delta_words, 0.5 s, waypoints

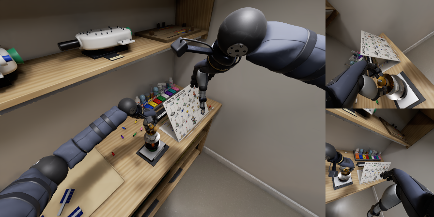R 114 248 362, 0 100 0, -3 0 100, 96, tips 15 -12 123, 21 106 124, 4 106 125, -13 107 122, -28 104 102. L -64 541 484, 0 100 0, -62 0 -78, 30, tips 17 -25 124, 23 -68 125, 6 -70 125, -9 -40 60, -22 -41 54. Base. Head -2 41. Camera 776, 0 65 76, 100 0 0

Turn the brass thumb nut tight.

R right 1 away 1 L down 1 away 2 ccw 55 open 2t500500500i500499500m500500500r499500504l501501504 B500500500
